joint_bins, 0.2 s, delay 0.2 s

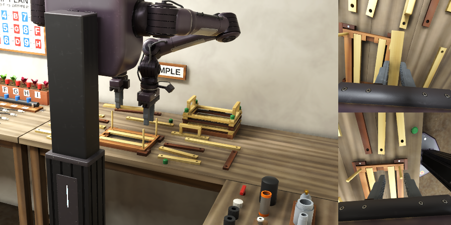R joints 83 33 -119 135 -70 -27 97, 231 -115 937, 0 0 -100, -100 -4 0, 40. L joints 87 28 -113 112 -67 -12 90, 367 84 933, 1 -1 -100, 99 13 1, 23. Torso joints 850. Base. Camera -1244 -744 1535, 89 33 -33, 36 -93 4

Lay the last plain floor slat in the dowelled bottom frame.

100 179 123 112 168 111 41 92 109 111 117 120 139 108 126 0 128 128 128 128
